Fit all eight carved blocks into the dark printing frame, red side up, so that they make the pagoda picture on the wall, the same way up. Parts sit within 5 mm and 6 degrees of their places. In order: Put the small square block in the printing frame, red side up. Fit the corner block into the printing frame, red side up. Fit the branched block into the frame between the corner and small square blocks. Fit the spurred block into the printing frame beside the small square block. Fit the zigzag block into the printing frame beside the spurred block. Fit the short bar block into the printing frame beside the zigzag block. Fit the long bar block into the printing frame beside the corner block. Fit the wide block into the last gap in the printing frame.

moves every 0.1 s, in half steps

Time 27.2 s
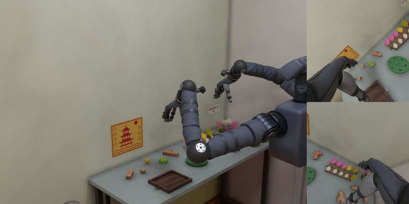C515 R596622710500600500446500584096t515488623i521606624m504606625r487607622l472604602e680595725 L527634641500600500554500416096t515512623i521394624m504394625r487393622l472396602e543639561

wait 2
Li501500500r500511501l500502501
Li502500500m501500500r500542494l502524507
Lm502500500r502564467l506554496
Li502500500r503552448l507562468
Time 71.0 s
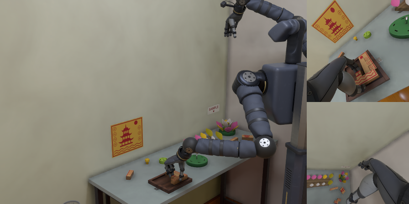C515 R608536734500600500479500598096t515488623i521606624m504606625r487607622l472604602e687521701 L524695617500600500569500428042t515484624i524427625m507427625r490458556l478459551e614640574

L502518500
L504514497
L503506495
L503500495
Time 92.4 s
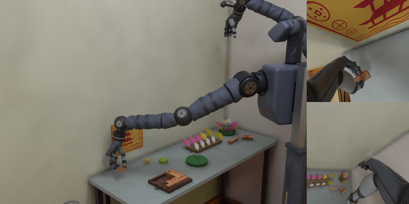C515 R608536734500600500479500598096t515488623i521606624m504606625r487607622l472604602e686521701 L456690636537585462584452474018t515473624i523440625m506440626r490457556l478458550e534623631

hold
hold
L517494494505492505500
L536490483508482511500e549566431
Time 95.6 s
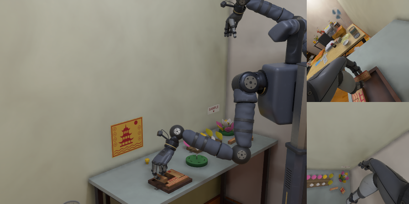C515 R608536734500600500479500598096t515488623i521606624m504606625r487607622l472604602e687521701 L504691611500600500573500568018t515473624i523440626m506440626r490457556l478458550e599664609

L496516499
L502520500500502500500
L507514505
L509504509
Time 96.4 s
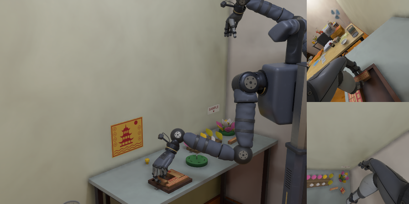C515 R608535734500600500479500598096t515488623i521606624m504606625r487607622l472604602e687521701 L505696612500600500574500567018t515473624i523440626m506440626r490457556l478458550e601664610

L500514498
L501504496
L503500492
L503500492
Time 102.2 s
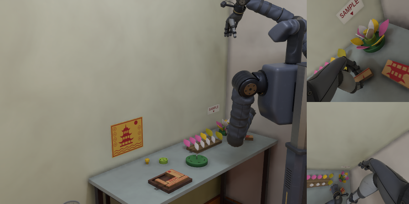C515 R608536734500600500479500598096t515488623i521606624m504606625r487607622l472604602e686522701 L624699751500600500575500433021t515473625i524437626m506437626r490460566l479461560e606664663

Lt500500499i500502499m500504499
Lt501493498i499503499m500503498r500500499
Lt501485496i499505498m500506497r500500497l500500497
L500496500t502480494i499508497m500507496
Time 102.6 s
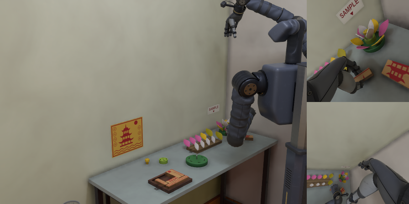C515 R608536734500600500479500598096t515488623i521606624m504606625r487607622l472604602e686522701 L624699751500600500575500433019t515472624i523438626m506438626r490460564l479461558e606664663

L500476498r500500497l501500497
L495450497i499509497m499509496r500500497l501499498
L485424490t501483495l501499498
L467410478r500500497l500500498e473496506
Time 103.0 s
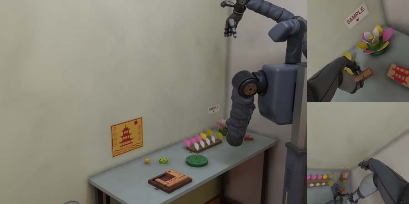C515 R609536734500600500479500598096t515488623i521606624m504606625r487607622l472604602e686522700 L621687749500600500575500433018t515471624i524438625m506438625r490460561l479460555e605664663

L440418462r500500497l500500498
L418436447500502500500
L404460436r500499498l500499498
L400480433
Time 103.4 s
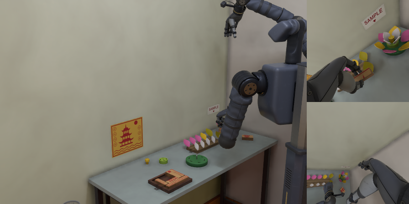C515 R608536734500600500479500598096t515488623i521606624m504606625r487607622l472604602e687521701 L603675737500600500574500433018t515471624i524438625m506438625r490460558l479459553e593665657

L398492431e425498423
L397498429500502500500r500499499l500499498
L399500429
L401500427498502502500
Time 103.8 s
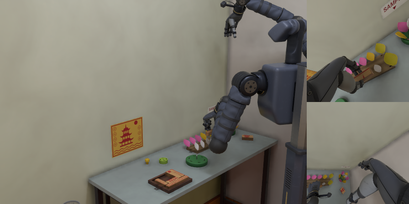C515 R608536734500600500479500598096t515488623i521606624m504606625r487607622l472604602e687521701 L581675722501600500573500432018t515471624i524438625m506438625r490459557l478458551e578663639

L405500422498502502500m500509497r499499499
L406500420
L408500418500502500500e454450385
L410498415e464440384
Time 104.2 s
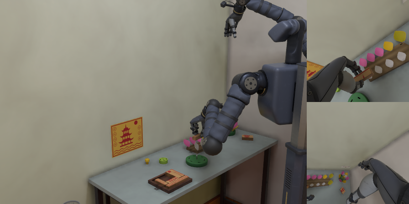C515 R608536734500600500479500598096t515488623i521606624m504606625r487607622l472604602e687522701 L560675705500600500572500430018t515471624i524438625m506438626r490458556l478458551e567655615

L411498413e482438385
L413500411500502502500e503438389
L417500408
L420500404
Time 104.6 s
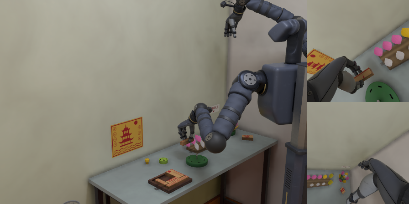C515 R608536734500600500479500598096t515488623i521606624m504606625r487607622l472604602e687521701 L544675688500600500571500429018t515471624i524438625m506438626r490458556l478458551e566641591

L424500399498500500500
L428498399498502500500e549458429
L429498397500502502500e576494451
L433500394e588522476
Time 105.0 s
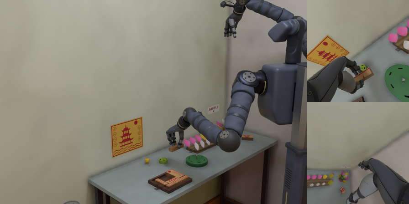C515 R608536734500600500479500598096t515488623i521606624m504606625r487607622l472604602e686522701 L526674663500600500570500429018t515471624i524438625m506438626r490458556l478458551e577633576

L437500394e576528492
L439502393498502500500e555526503
L439510393e532508498
L440520397e521510503
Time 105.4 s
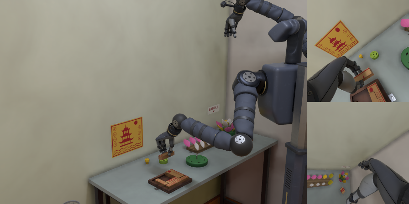C515 R608535734500600500479500598096t515488623i521606624m504606625r487607622l472604602e686521701 L512676640500600500569500428018t515471624i524438625m506438626r490458556l478458551e589638574

L445538407500502502500e511512507
L455552423e503508506
L471554451e499506506
L487548478498500500500e501510510
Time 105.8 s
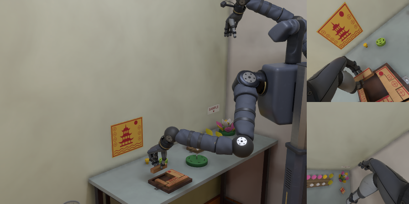C515 R608535733500600500479500598096t515488623i521606624m504606625r487607622l472604602e686521701 L504687627500600501569500427018t515471624i524438625m506438626r490458556l478458551e591640575

L497534494
L500516500
L502506500
hold
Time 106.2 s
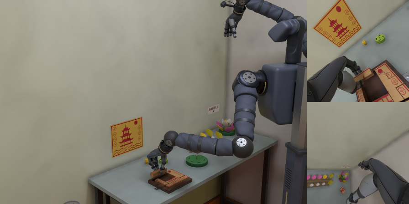C515 R608536734500600500479500598096t515488623i521606624m504606625r487607622l472604602e687521701 L503690626500600500569500427018t515471624i524438625m506438626r490458556l478458551e591641577

hold
hold
L500504502
L500510502
L502516502
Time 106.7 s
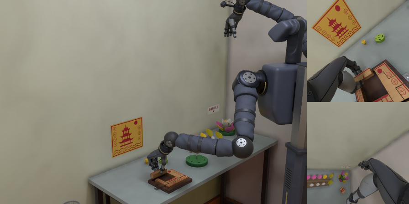C515 R608536734500600500480500598096t515488623i521606624m504606625r487607622l472604602e687521701 L503692626500600500569500427018t515471624i524438625m506438626r490458556l478458551e591641577

L504520499
L510516501
L516506502
L514498500
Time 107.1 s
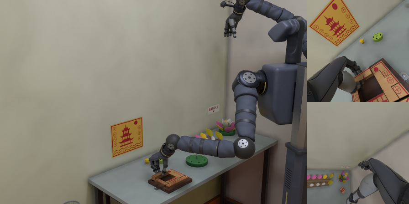C515 R608536734500600500479500598096t515488623i521606624m504606625r487607622l472604602e687521701 L505694627500600500569500427018t515471624i524438625m506438626r490458556l478458551e593642578

L506500499
L502510500
L500520502
L499516504t503483495m500509496r500499499
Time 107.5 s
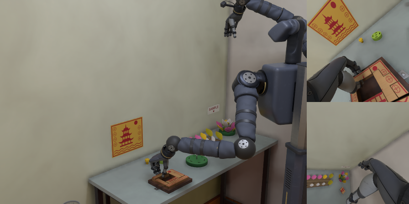C515 R608536733500600500479500598096t515488623i521606624m504606625r487607622l472604602e687521701 L506697626500600500569500427018t514471624i524438625m506438626r490458556l478458551e594643578

L497506505
hold
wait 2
L500500502t501491498i499505499m499505498
L500502502t499500500i500501500m500501500
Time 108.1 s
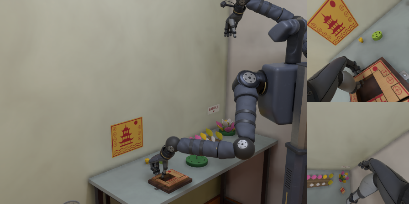C515 R608535733500600500479500598096t515488623i521606624m504606625r487607622l472604602e687521701 L505697627500600500569500427019t515472624i524438625m506438626r490457556l478458550e593643578

L500500502t500501500i500498500m500498500
L502494500t500502500i500497500m500497500
L502474500t501503500i500496500m500496500
L507452505t501507500i500492500m500491500r500501502l500501501
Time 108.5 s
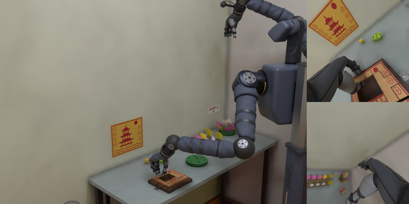C515 R608536734500600500480500598096t515488623i521606624m504606625r487607622l472604602e687521701 L506694627500600500569500427026t515475625i524435625m507434626r490457556l478458550e593643578

L526436525500504500500t500514500i500484500m500484500r500503503l500502505
L549434548500508500500t500521500i500478500m500478500r500502506l500501504
L572450567500514500500t500525500i500474500m500475500r500501504l501502504
L584470579500522498500t500519500i500481500m500480500l501501504
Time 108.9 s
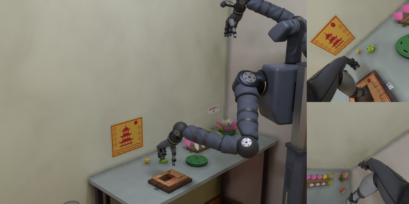C515 R608536734500600500480500598096t515488623i521606624m504606625r487607622l472604602e686521701 L518682638499600500563500422077t515499625i524408626m507408626r490460561l478461555e596640575

L588486585500534498500i500488499m500488499r500500502l501501504
L588496585502542500500r500500502
L588500585502548500500r500500502
L591500587500554498500r500500502l500500501e475504507
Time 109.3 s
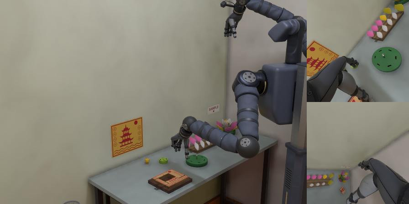C515 R608535733500600500480500598096t515488623i521606624m504606625r487607622l472604602e686521701 L537681657499600500535500406091t515506625i524400625m507400625r490460564l479461559e597640575

L591500587500558498500r500500502e461508513
L589500587502558500500r500500502
L589500587502556500500
L589498587502556498500r500500501
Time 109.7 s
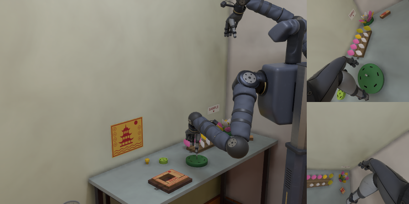C515 R608535734500600500479500598096t515488623i521606624m504606625r487607622l472604602e686522701 L557681675499600500493500400091t515506625i524400625m507400625r490460566l478461559e587642579

L589498587500558498500
L589500587500558500500e423524571
L589500587500556500500e427528589
L589500587502556498500e429526603
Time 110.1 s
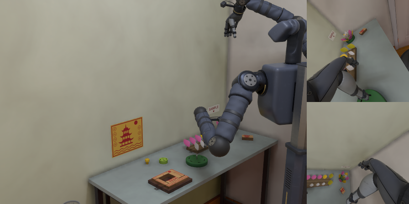C515 R608536734500600500480500598096t515488623i521606624m504606625r487607622l472604602e686521701 L577681693499600499452499412091t515506625i524400625m507400625r490460566l478461559e571647594

L587500587502556498500e439526617
L587500589500556498500e455528631
L589500589500558500500e475528643
L589500589502558500500e496526646
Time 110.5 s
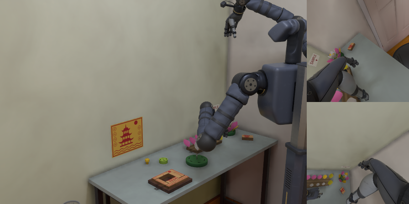C515 R608536734500600500480500598096t515488623i521606624m504606625r487607622l472604602e687521701 L596681712499600499419499441091t515506625i524400625m507400625r490460566l478461559e561653622

L589498589502556498500e514522647
L589498589500556498500e529514650
L591498588500556498500
L591498588502556498500
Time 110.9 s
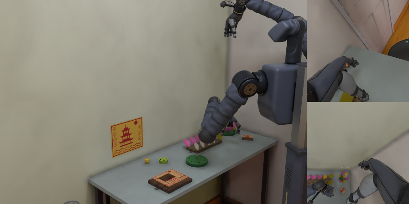C515 R608536734500600500479500598096t515488623i521606624m504606625r487607622l472604602e686521700 L616681730500600499402500479091t515506625i524400625m507400625r490460566l478461559e567656654

L591498587502554500500
L591500587502548500500
L591502587502540498500
L588506585500532500500e567448608
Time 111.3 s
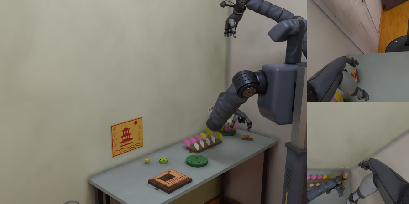C515 R608536734500600500480500598096t515488623i521606624m504606625r487607622l472604602e686521701 L635681749500600499401500514091t515506625i524400625m507400625r490460566l478461559e581649682

L584516579500520500500e569446591
L572524571502512500500
L551534548
L528538526
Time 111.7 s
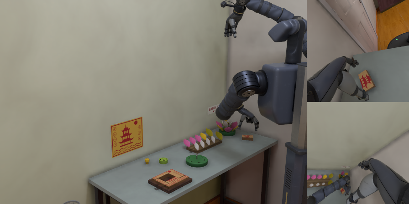C515 R609536734500600500480500598096t515488623i521606624m504606625r487607622l472604602e686521701 L649687762500600500403500522091t515506625i524400625m507400625r490460566l478461559e596639699

L510530511
L503516504
L498508500
hold
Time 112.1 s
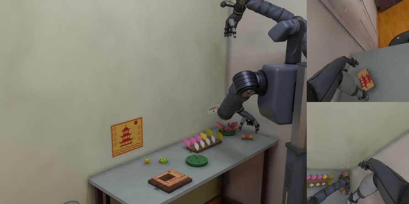C515 R608536734500600500479500598096t515488623i521606624m504606625r487607622l472604602e686521701 L650690763500600500402500522091t515506625i524400625m507400625r490460566l478461559e599639699

L500502500500500500500
hold
hold
hold
L502516500t500496499i500506500m500505500
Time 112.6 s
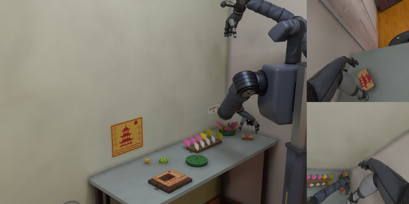C515 R608536734500600500479500598096t515488623i521606624m504606625r487607622l472604602e686521701 L650691763500600500402500522091t515506625i524400625m507400625r490460566l478461559e599639699

L504532499e504498501
L502536498i500506500m500505500e501496504
L500528500t500495500i500506500m500505500e501496504
L500520500t500493500i500506500m500505500
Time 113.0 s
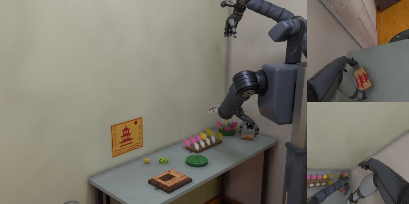C515 R608536734500600500480500598096t515488623i521606624m504606625r487607622l472604602e687521701 L650697763500600500402500522079t515501624i524408625m507406625r490460566l478461559e600638700

L500512500t500493500i500506500m500505500
Lt500494500i500506500m500505500
Lt500500501i500506500m500505500
Li500501500m500505500
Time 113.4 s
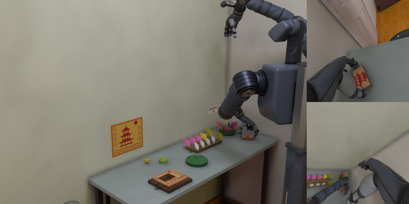C515 R608535734500600500480500598096t515488623i521606624m504606625r487607622l472604602e687521701 L650699763500600500402500522068t515496624i524414625m507412625r490460566l478461559e600638700

Lm500505500
Lt501500500i499501500m499500500
L500498500t501493500i499505500m500502500r500500499
L500476500t501486500i499508500m500505499r500500497l501499498
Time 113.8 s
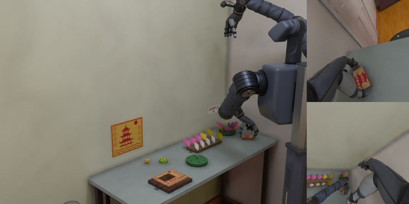C515 R608536734500600500479500598096t515488623i521606624m504606625r487607622l472604602e687521701 L650698763500600500402500522068t515497625i524415625m506414625r490460565l478461559e600638700

L496450499t500481500i500510500m500508499
L481422493500496500500m500508499r500500497l501499497
L461408481500490500500i499510500m500509499r500500497
L433418469500480500500l500500498
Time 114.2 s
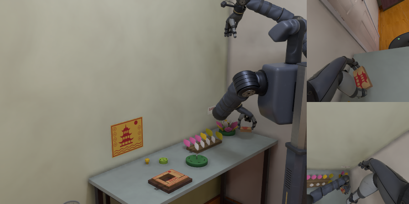C515 R609536734500600500479500598096t515488623i521606624m504606625r487607622l472604602e687521701 L644681760500600501401500517066t514496625i524416625m506415625r490460562l479460556e591639698

L407440458498468498500t501482499r500500497l500500498
L393464452498452498500l500500498
L388482449500440500500
L388492447500430500500r500499497l500499498
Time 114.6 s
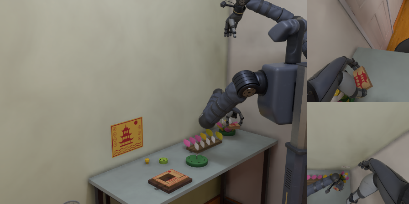C515 R608536734500600500479500598096t515488623i521606624m504606625r487607622l472604602e687521701 L621675750500600501402500478066t514496625i523416626m506415625r490460559l479460554e571645681

L387498445498420500500
L389500443498416500500
L391500440500416500500r500499499l500499498
L392500436500414500500
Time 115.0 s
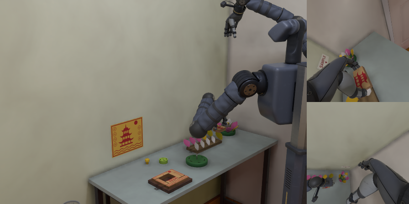C515 R608536734500600500479500598096t515488623i521606624m504606625r487607622l472604602e687521701 L599675739500600500428500430066t514496625i523416626m506415625r490459557l478459552e555648653

L394500434498414500500e477496374
L397500429498414500500r499499499e494498380
L399500427500414500500e507498386
L403500422498414500500e522502394
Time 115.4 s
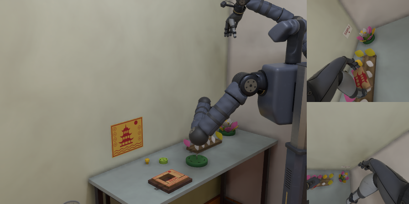C515 R608536734500600500479500598096t515488623i521606624m504606625r487607622l472604602e686522701 L574674722501600501492501400066t514496625i523416626m506415625r490458556l478458551e552647626

L406500418498414500500e550518408
L409502413498414502500e570526420
L413504409498414500500e574524433
L416504404498412500500
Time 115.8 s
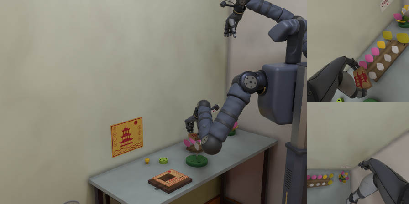C515 R608535734500600500479500598096t515488623i521606624m504606625r487607622l472604602e686521701 L556674706500600501546501411066t514496625i523416626m506415625r490458556l478458551e564650607

L422504400496412501500
L429504395496414501500
L435504392498414498500
L442506389498412498500
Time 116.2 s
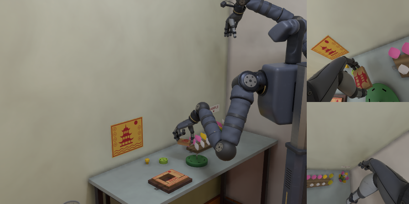C515 R608536734500600500479500598096t515488623i521606624m504606625r487607622l472604602e686521701 L538674681500600501594501465066t514496625i523416626m506415625r490458556l478458551e579654599

L448506386498412498500e554518497
L454506383498412498500e545516502
L455506381498414498500e538516511
L456506383498420498500e530512512
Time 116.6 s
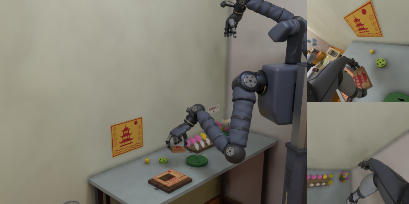C515 R608536734500600500479500598096t515488623i521606624m504606625r487607622l472604602e686522700 L527674656499600501596501527066t514496625i523416626m506415625r490458556l478458551e589657598

L458508383497428496500e519508509
L458514383497440496500e516502498
L458524387498452498500e509492479
L464542398498466498500e516488472
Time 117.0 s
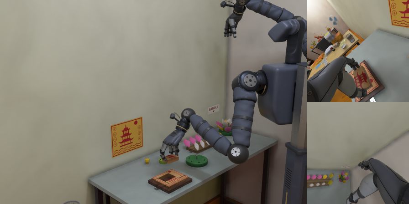C515 R608536734500600500480500598096t515488623i521606624m504606625r487607622l472604602e687522701 L517677631499600500577501564066t514496625i523416626m506415625r490458556l478458551e593657597

L470556413500480498500e525492478
L482560444500490498500e527498490
L494554475e520502497
L501538494e512502502
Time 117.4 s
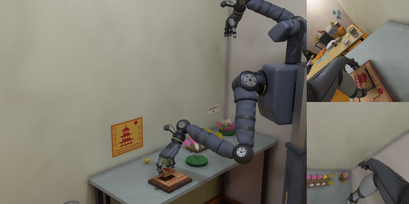C515 R608536734500600500479500598096t515488623i521606624m504606625r487607622l472604602e686522701 L513688621500600500573500569066t514496625i523416626m506415625r490458556l478458551e597656593

L502520500
L502508502
L502504502
hold
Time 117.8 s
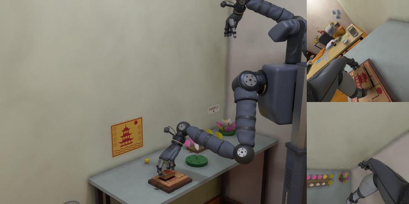C515 R608536733500600500479500598096t515488623i521606624m504606625r487607622l472604602e686521701 L513690621500600500573500568066t514496625i523416626m506415625r490458556l478458551e598656594

hold
L500500500
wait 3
L500502498500498500500
L497504496500496500500
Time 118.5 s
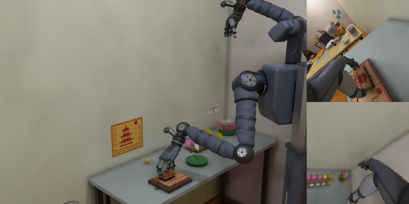C515 R608536734500600500480500598096t515488623i521606624m504606625r487607622l472604602e686521701 L513690621500600500573500569066t514496625i523416626m506415625r490458556l478458551e598656594

L498504498
hold
L500502500
L500504500
